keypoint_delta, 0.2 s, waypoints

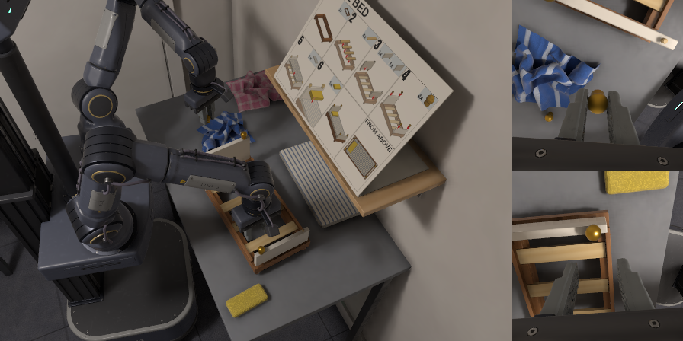R 10 1067 593, 0 100 0, -87 0 -49, 38. L -134 1042 958, 0 100 1, -69 1 -72, 19. Base. Camera 2019, 1 81 59, 100 -1 0

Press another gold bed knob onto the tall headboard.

R500500500 L495495455513499511487499485 B500500500
